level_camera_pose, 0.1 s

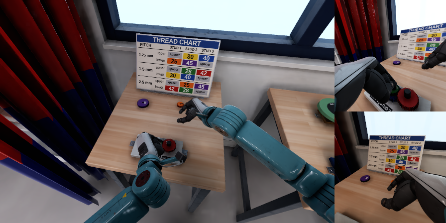R 53 478 381, -63 76 14, 22 0 98, 16, tips 15 25 124, 15 68 126, 7 43 74. L -36 507 289, 32 76 56, 70 21 -69, 0, tips 21 -44 80, 19 -39 121, 6 -43 75. Base. Head -4 50. Camera 1330, 0 77 64, 100 0 0
R513620345437576514522500598016t500500500i500500500m500500500 L491627322532576556570521431000t500500500i500500500m500500500 B500500500 E500500

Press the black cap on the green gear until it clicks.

L491625322532576556570521431000t500500501i499496502
